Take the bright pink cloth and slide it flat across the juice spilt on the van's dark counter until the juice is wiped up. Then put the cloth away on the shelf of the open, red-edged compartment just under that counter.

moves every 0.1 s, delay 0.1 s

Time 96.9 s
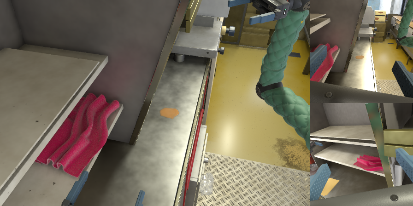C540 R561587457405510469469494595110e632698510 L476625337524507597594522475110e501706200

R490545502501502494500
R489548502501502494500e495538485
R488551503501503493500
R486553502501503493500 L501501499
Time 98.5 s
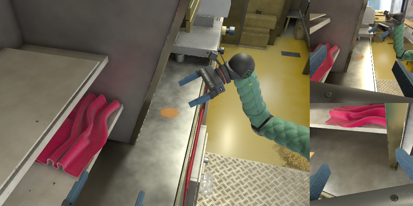C540 R522657446411543482479498598110e630738493 L476625337524507597594522475110e501706200

R462526475501501495500e471500494
R462524475501501495500e467501491
R461522475501502495500
R461519477500503496500
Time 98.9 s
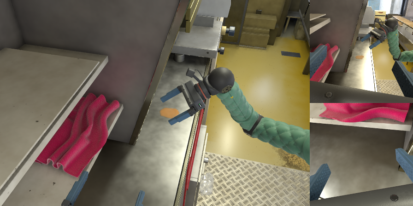C540 R505668437415549484481499598110e619738490 L476625337524507597594522475110e501706200

R461513479500504496500
R462506483500505497492
R465497486500505497500
R468492489500506498490
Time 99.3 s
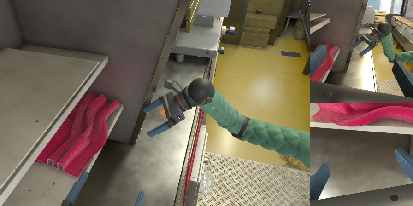C540 R489673429417554489487499599110e603737486 L476625337524507597594522475110e501706200

R470486492500507499500e457489485
R470483493500507499500
R478485495500506499500
R491492498
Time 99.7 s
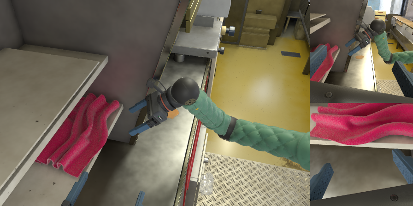C540 R475667426417556496496500600100e585733480 L476625337524507597594522475110e501706199

hold
hold
hold
hold
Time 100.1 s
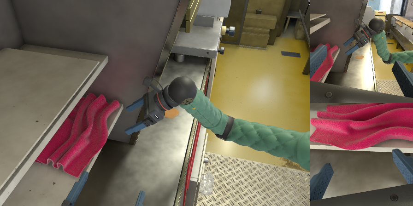C540 R474666426418557498497500600100e581731479 L476625337524507597594522475110e501706199

hold
hold
R502500500
hold
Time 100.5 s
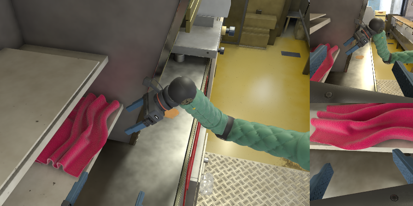C540 R474666426417556498497500600100e581731479 L476625337524507597594522475110e501706199

hold
hold
R495501500
R485503500500500501500
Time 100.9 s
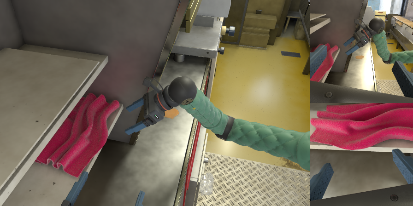C540 R474666426417556498497500600100e582731479 L476625337524507597594522475110e501706200

R473506499
R464507499500500502500
R459507499
R457508500500500502500
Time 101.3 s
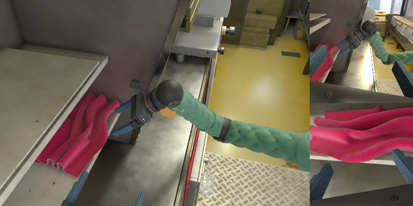C540 R462668426417555498497500600100e577731476 L476625337524507597594522475110e501706200

R458510500499500502500
R463511502
R469514503500500502500
R473516505
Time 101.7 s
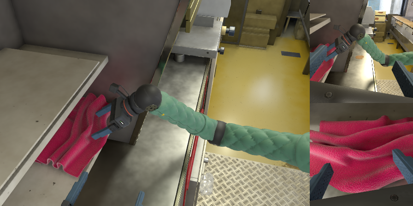C540 R445673427416554497497501600100e571731471 L476625337524507597594522475110e501706200

R479517505
R486513504
R493508502
R497504502
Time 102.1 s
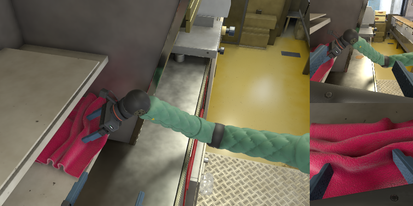C540 R436679428415553497497500600100e569732469 L476625336524507597594522475110e501706199

R500502500
R501502500500500500460
R502502500500500500490
R502502500500500500490
